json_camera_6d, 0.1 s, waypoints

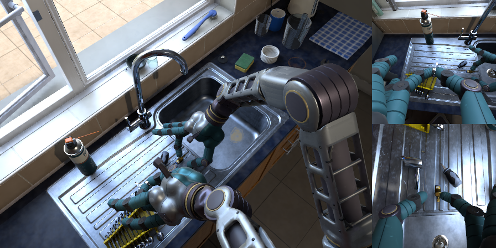R 0 137 1226, -44 67 59, -70 -67 24, 35, tips 0 -34 232, 37 160 210, 0 30 234, -37 162 209. L -110 186 899, -57 3 82, 65 -60 47, 0, tips 0 15 231, 37 -113 234, 0 -10 233, -37 -118 234. Camera 1301, -1 -53 -85
{"right": {"position": [0.000, 0.137, 1.226], "rotation": [-0.562, 0.306, -0.768, -0.698, -0.673, 0.243], "gripper": 0.035, "thumb": [0.000, -0.034, 0.232], "index": [0.037, 0.160, 0.210], "middle": [0.000, 0.030, 0.234], "ring": [-0.037, 0.162, 0.209]}, "left": {"position": [-0.110, 0.186, 0.899], "rotation": [-0.507, -0.799, -0.323, 0.649, -0.601, 0.467], "gripper": 0.000, "thumb": [0.000, 0.015, 0.231], "index": [0.037, -0.113, 0.234], "middle": [0.000, -0.010, 0.233], "ring": [-0.037, -0.118, 0.234]}}

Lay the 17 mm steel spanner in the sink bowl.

{"right": {"position": [-0.002, 0.137, 1.226], "rotation": [-0.556, 0.306, -0.773, -0.696, -0.680, 0.230], "gripper": 0.038, "thumb": [0.000, -0.037, 0.233], "index": [0.037, 0.166, 0.205], "middle": [0.000, 0.030, 0.234], "ring": [-0.037, 0.165, 0.206]}, "left": {"position": [-0.111, 0.186, 0.899], "rotation": [-0.503, -0.798, -0.333, 0.647, -0.603, 0.467], "gripper": 0.000, "thumb": [0.000, 0.000, 0.225], "index": [0.037, -0.113, 0.234], "middle": [0.000, 0.017, 0.219], "ring": [-0.037, -0.118, 0.234]}}
